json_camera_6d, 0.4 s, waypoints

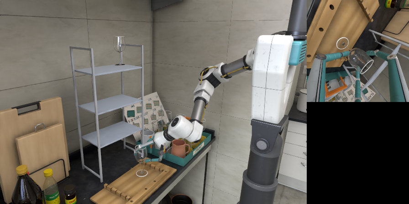R -58 266 1141, -61 55 57, -59 -80 13, 61, tips 0 -37 199, 32 18 199, -32 18 199. Base. Camera 746, 1 -95 -31
{"arm": {"position": [-0.058, 0.266, 1.141], "rotation": [-0.524, 0.257, -0.812, -0.592, -0.795, 0.130], "gripper": 0.061, "thumb": [0.000, -0.037, 0.199], "index": [0.032, 0.018, 0.199], "middle": [-0.032, 0.018, 0.199]}, "base": [0.000, 0.000, 0.000]}

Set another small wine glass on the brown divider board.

{"arm": {"position": [-0.056, 0.283, 1.145], "rotation": [-0.517, 0.265, -0.814, -0.572, -0.815, 0.097], "gripper": 0.046, "thumb": [0.000, -0.028, 0.197], "index": [0.017, 0.012, 0.196], "middle": [-0.016, 0.013, 0.196]}, "base": [0.000, 0.000, 0.000]}
